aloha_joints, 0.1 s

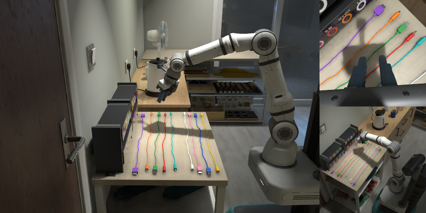R joints 15 13 99 -16 45 35, 603 -193 144, 34 -29 -90, -66 -75 0, 21. Torso joints 275. Base. Camera 637 1154 624, -2 -93 -36, -100 2 -1
[0.265, 0.229, 1.720, -0.278, 0.791, 0.606, 0.19, 0.275, 0.000, 0.000, 0.000]

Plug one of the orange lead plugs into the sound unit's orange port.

[0.289, 0.299, 1.659, -0.361, 0.808, 0.784, 0.19, 0.275, 0.000, 0.000, 0.000]
